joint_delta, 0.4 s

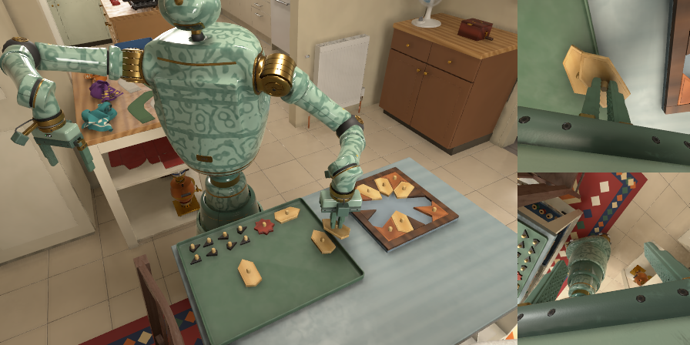R joints 125 51 -111 110 -105 104 -158, 424 -249 1120, 0 0 -100, 0 -100 0, 110. L joints -21 45 26 119 98 -127 66, 260 470 875, 1 -2 -100, -27 96 -2, 11. Torso joints 357. Base. Camera 998 463 1670, -74 -23 -63, -26 96 -5

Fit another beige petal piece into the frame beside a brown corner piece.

R501499500500500501500500 L406438688437502495449489 B500500500
